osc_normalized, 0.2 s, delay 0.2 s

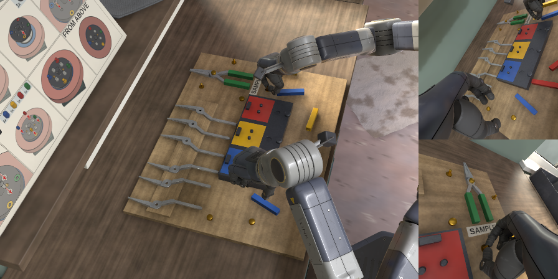R 502 -220 22, 0 0 -100, 73 -69 0, 0, tips 18 36 106, 19 53 108, 7 44 67, -10 40 59, -21 40 54. L 424 183 158, -1 0 -100, -81 59 0, 33, tips 15 -23 124, 24 -71 125, 6 -71 125, -10 -40 66, -21 -39 59. Base. Camera 267 815 1094, 24 -59 -77, -95 -32 -5

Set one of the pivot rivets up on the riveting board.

[-0.032, 0.064, 0.050, -0.001, 0.000, 0.357, 1.00, 0.000, 0.000, 0.000, 0.000, 0.000, 0.000, 0.000, 0.000, -0.010, 0.000, 0.000, 0.000, -0.001, 0.003, -0.007, -0.047, -0.105, -0.054, 0.007, 0.002, 0.403, 0.29, 0.000, 0.000, 0.000, 0.000, 0.000, 0.000, 0.000, 0.000, 0.000, 0.000, 0.000, 0.000, 0.000, 0.000, 0.000, 0.000, 0.000, 0.000]
